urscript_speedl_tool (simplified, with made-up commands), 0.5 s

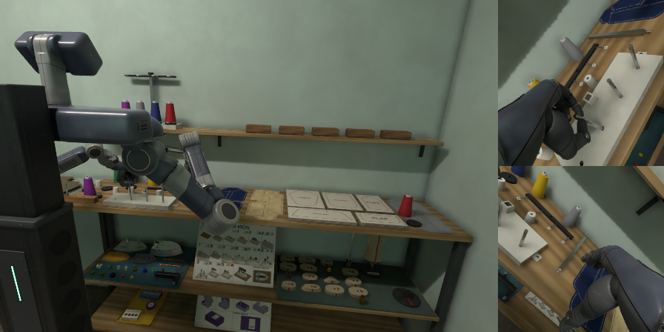R -237 365 1039, -1 100 9, -10 -9 99, 96, tips 15 -12 123, 21 106 124, 4 106 125, -13 107 122, -28 104 102. L -550 434 1137, 5 100 4, -59 6 -81, 0, tips 18 -35 106, 19 -53 108, 7 -43 64, -10 -41 58, -21 -38 54. Base. Camera 522, 1 27 96, 100 -3 0

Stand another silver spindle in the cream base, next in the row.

right: speedl(in_tool([0.000, 0.000, 0.000, 0.00, 0.00, 0.00]), a=5)
right: rq_move(0)
right: set_thumb([0.000, 0.000, 0.000])
right: set_index([0.000, 0.000, 0.000])
right: set_middle([0.000, 0.000, 0.000])
right: set_ring([0.000, 0.000, 0.000])
right: set_little([0.000, 0.000, 0.000])
left: speedl(in_tool([0.000, 0.001, 0.015, 0.00, 0.00, 0.00]), a=5)
left: rq_move(255)
left: set_thumb([0.000, 0.000, 0.000])
left: set_index([0.000, 0.000, 0.000])
left: set_middle([0.000, 0.000, 0.000])
left: set_ring([0.000, 0.000, 0.000])
left: set_little([0.000, 0.000, 0.000])
set_base([0.000, 0.000, 0.000])
